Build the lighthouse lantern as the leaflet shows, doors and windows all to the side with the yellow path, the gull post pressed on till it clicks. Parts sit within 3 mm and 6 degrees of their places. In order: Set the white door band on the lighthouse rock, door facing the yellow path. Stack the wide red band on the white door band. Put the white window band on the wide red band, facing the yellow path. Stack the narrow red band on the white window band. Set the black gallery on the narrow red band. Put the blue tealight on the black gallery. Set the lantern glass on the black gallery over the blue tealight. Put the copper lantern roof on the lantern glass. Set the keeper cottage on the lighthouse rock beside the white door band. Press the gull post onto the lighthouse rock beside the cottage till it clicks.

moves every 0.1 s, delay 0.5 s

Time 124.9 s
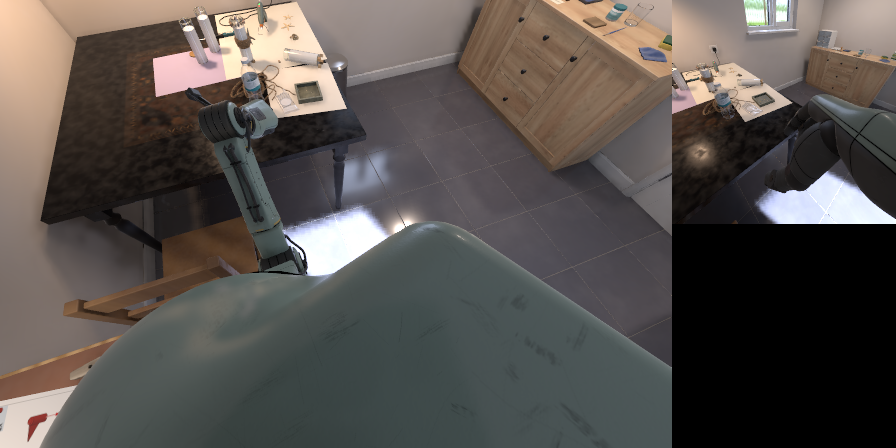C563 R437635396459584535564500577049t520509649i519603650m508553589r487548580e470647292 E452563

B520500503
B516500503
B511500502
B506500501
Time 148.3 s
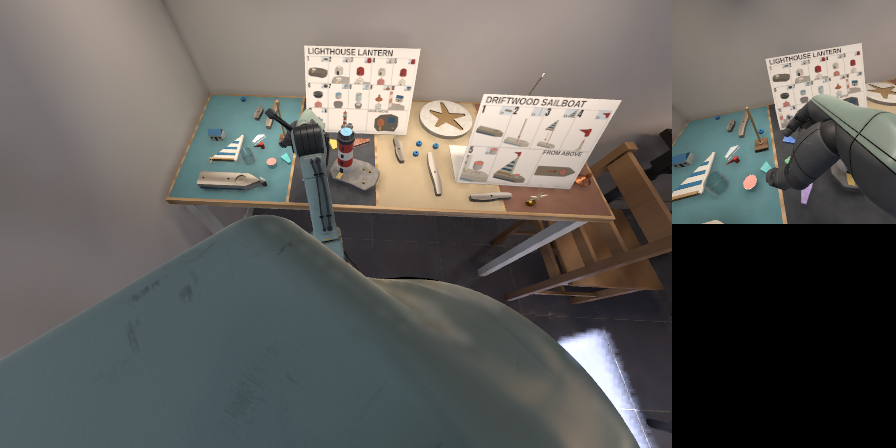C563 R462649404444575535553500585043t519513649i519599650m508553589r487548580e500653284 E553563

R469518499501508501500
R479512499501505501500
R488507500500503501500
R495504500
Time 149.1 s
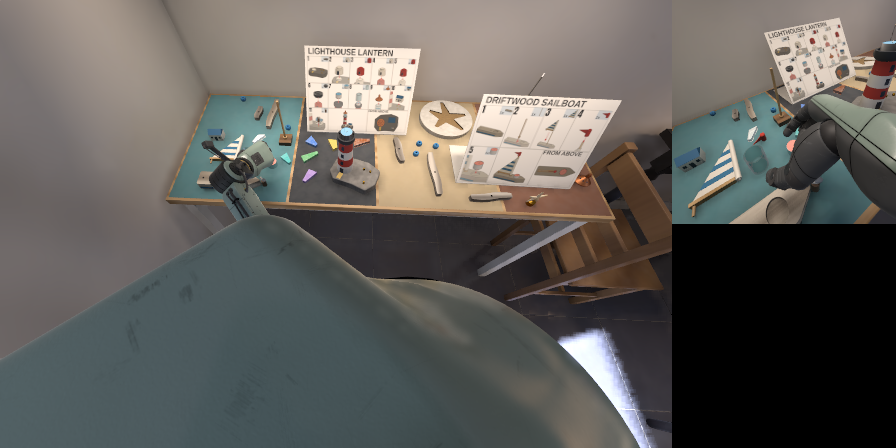C563 R425671403456572554577499564043t519513649i519599650m508553589r487548580e480649282 E553563

hold
R499504508t500502500
R497510518t500507500i500496500m500500499r500500499
R492517524t500503500i500499500m499500500r500501500
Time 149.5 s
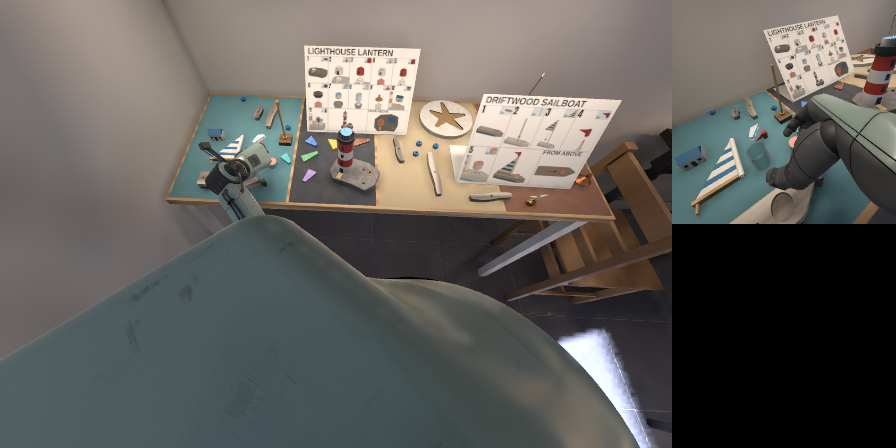C563 R423672403456572554578500563043t519513649i519599650m508553589r487548580e478648283 E553563

R487521525t500502500i500497500r500500501
R486521522t500503500i500497500r499500500
R487519518t501500500i500499500r500499500
R489515513t501503500i500497500m501500500
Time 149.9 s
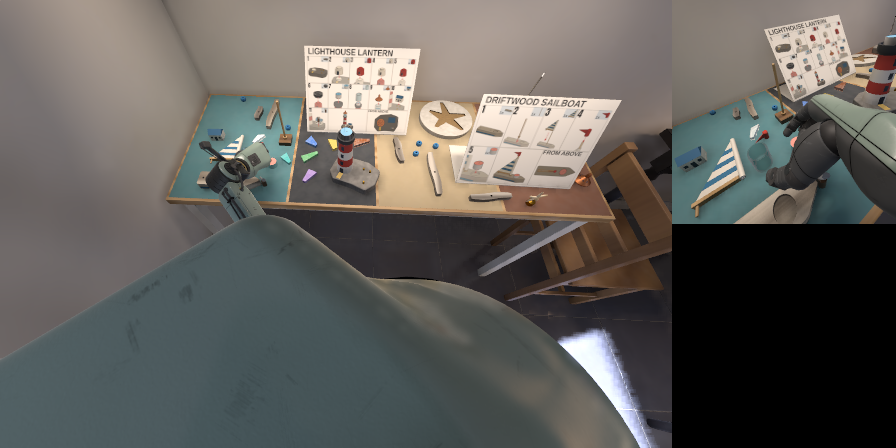C563 R423674405456572554578500563042t519514649i519599650m508553589r487548580e478648284 E553563

R492511509t500504500i500495500
R496506505
Rt500504500i500494500r500501500
R500500500t500504500i500494500
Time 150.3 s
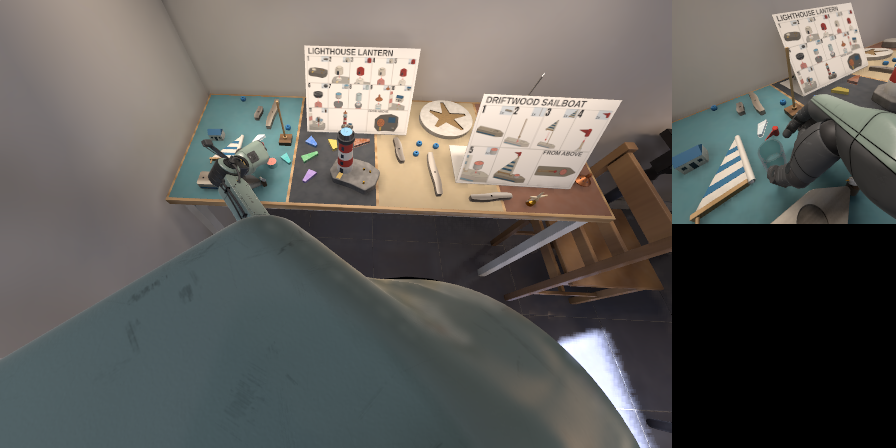C563 R417683415456572554578500563036t519519649i520595650m507553589r486548580e472640292 E553563

Ri500494500
Rt500500499i500497499
Rt500504499i500494499m500500499r500500499
Rt501509499i501491498m500500496r500500496
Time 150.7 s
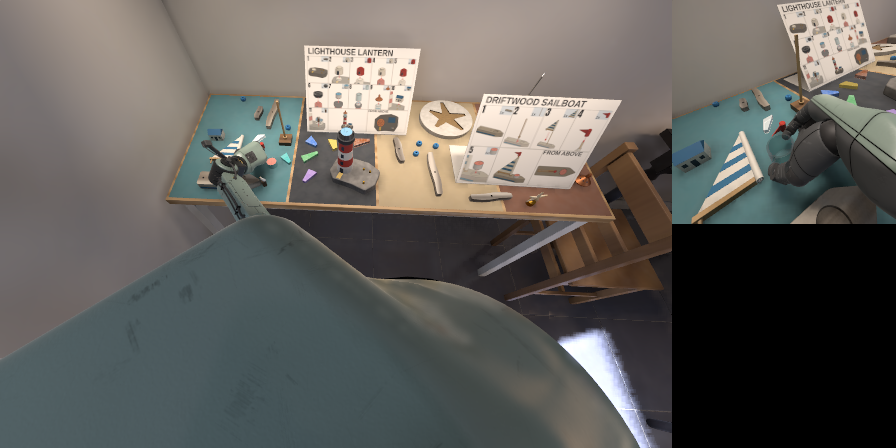C563 R414687419456572554578500563029t519523649i520590650m508553589r487548580e468633298 E553563

Rt501511498i501490498
Rm500500496r500500496
R503491499t501511498i502490498m500500496r500500497
R507481497m500500496r500500497
R515476493500501500500m500500496r500501497
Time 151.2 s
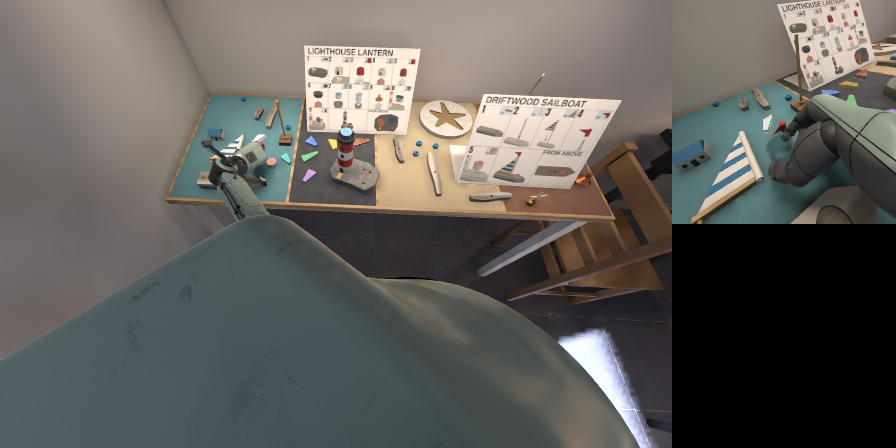C563 R414687419456572554578500563027t519523648i519586650m508553589r487549579e468633298 E553563

R522474489500502500500
R526474487m500500496r500501497
R531474485500502500500
R536475483500502500500m500501497r500501497
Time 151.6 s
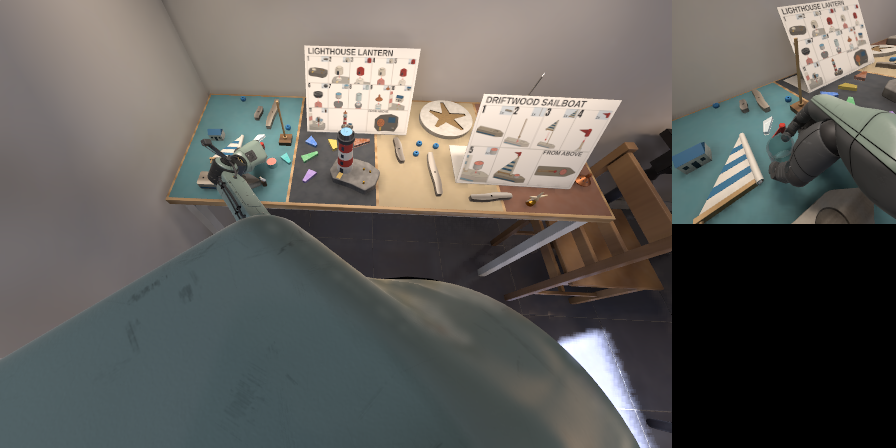C563 R415684419456572554578500563026t520524648i520586650m508553583r487549574e468634298 E553563

R542474482500502500500
R546474480500503500500
R549474479500504500500m500500499r500501499
R550475479500503500500
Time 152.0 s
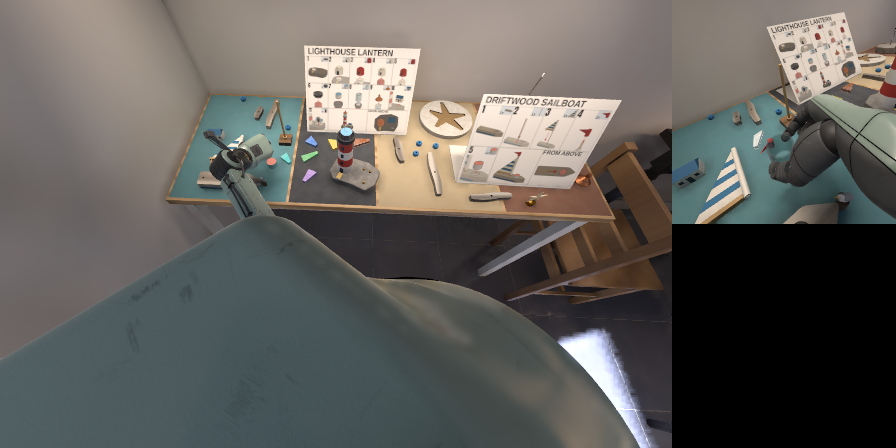C563 R425673414457572555579500561026t520524648i520586650m508553578r487550570e475642292 E553563

R551476481500503499500
R552477481500504499500
R552477481500504500500
R552477482500504500500
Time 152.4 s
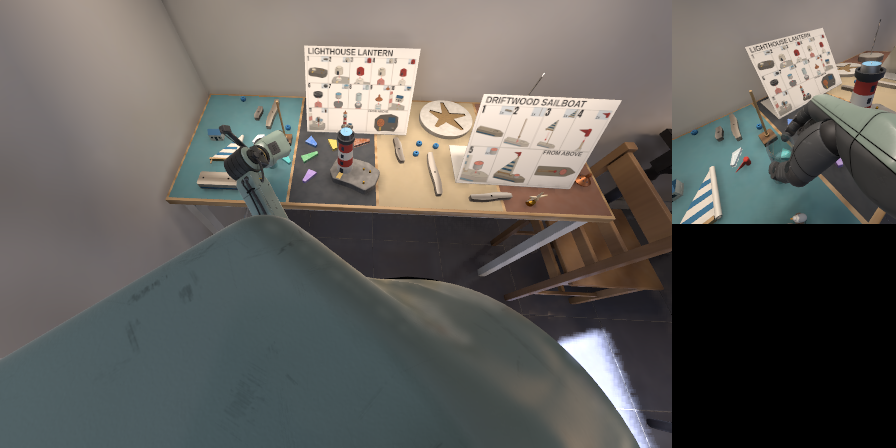C563 R444661405459572556581500558027t520524648i520586650m508554576r487551568e485650284 E553563

R553477482500504500500
R553478482499505499500
R553478484499505499500
R554479487500505500500
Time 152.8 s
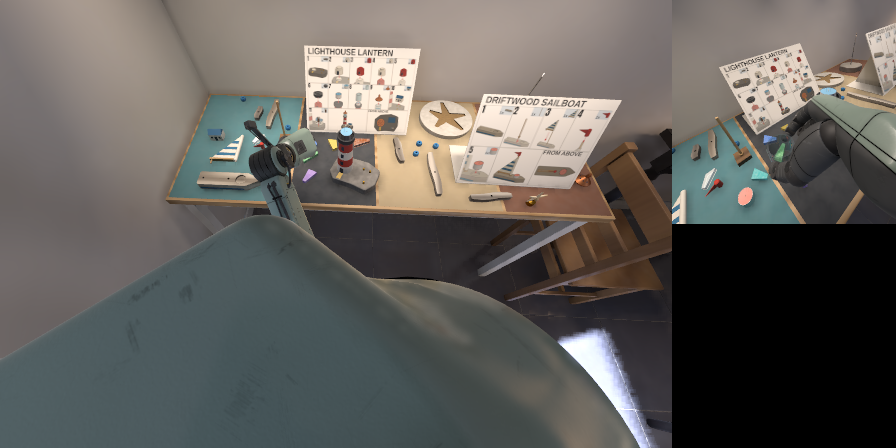C563 R467650397462572559584500554026t520524648i520586650m508554576r487552568e494655277 E553563

R552481492500505500500
R545485497500505500500
R534489500500504499500
R522493501500503499500
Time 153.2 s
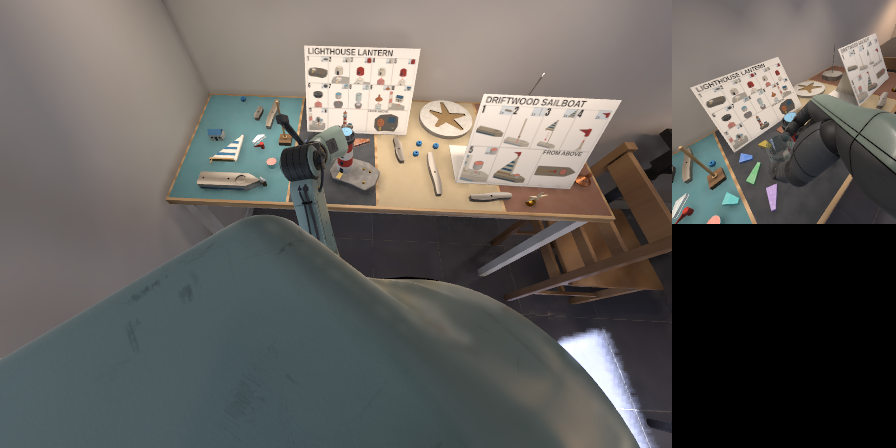C563 R493639388466572561588500548026t520524648i520586650m508554576r487552568e503658273 E553563

R512496501500502500500
R507498501
hold
R501499500500501499500
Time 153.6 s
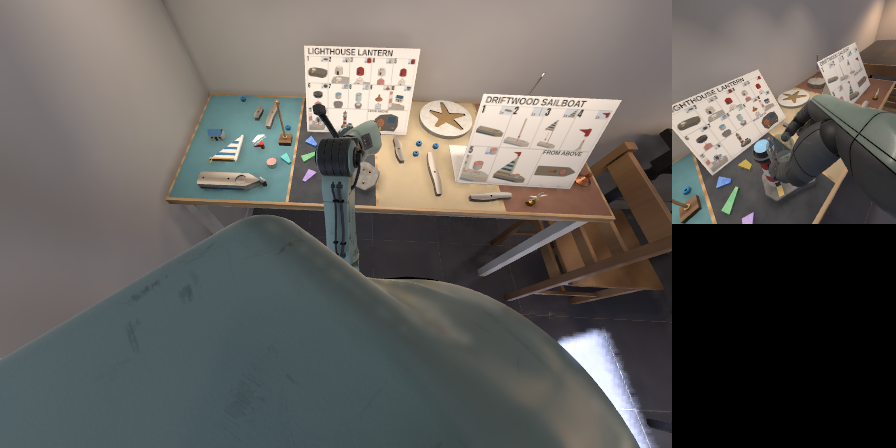C563 R512633386470572563590500543026t520524648i520586650m508554576r487552568e507657275 E553563

R501499500
hold
hold
R499500501
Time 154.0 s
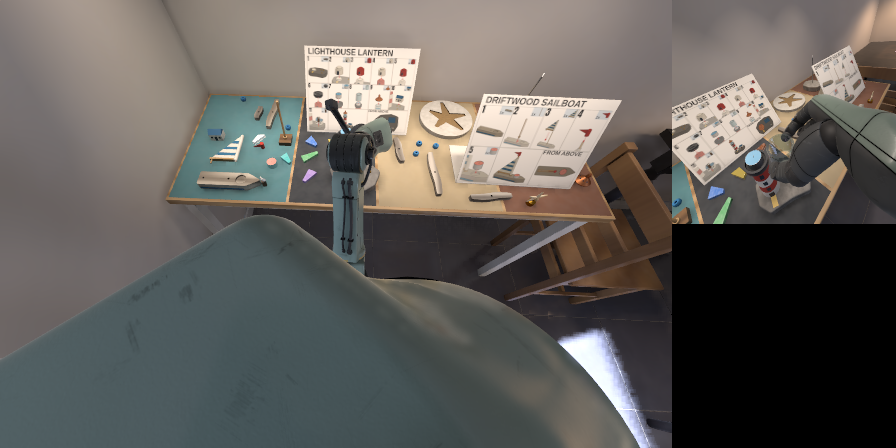C563 R517631386471572563591500541026t520524648i520586650m508554576r487552568e509657277 E553563

R495499510498500500500
R491499520496500499500
R486499532494500498500
R483500539494500497500
R485503534495500498500
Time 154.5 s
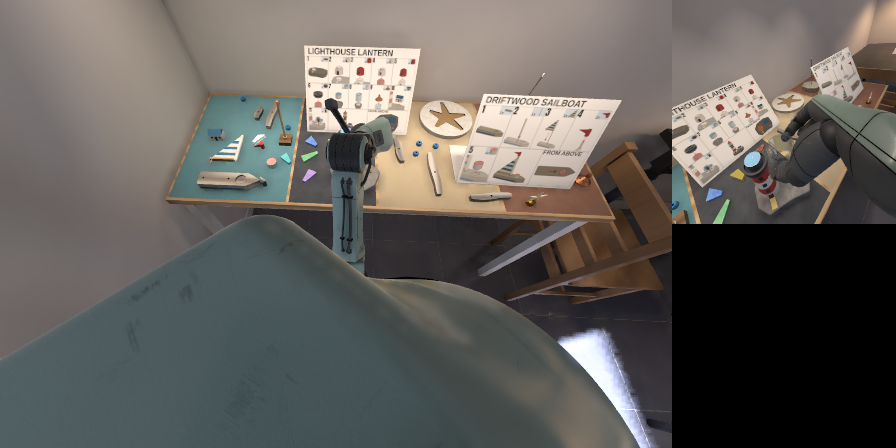C563 R517631387472572563591500540026t520524648i520586650m508554576r487552568e509657277 E553563

R490507523497500499500
R495509511t502511499i500490499
R499510503
R501510499500500500500
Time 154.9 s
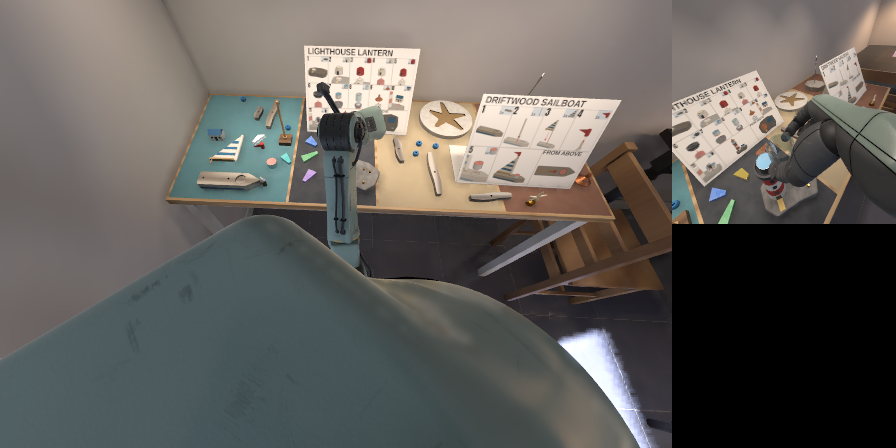C563 R512631397474577558591500541026t520524648i520586650m508554576r487552568e507652286 E553563

R501510498
R500508499
R500505500
R500503501
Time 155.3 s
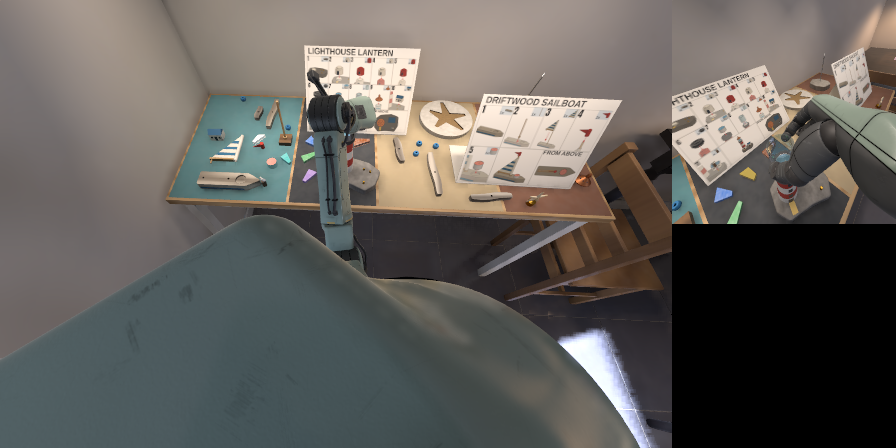C563 R509635406475580555591501541026t520525649i519586650m508554576r487552568e504648294 E553563

R499503501
R500503500502500501500
R501504498504500502500
R502504496507500503500
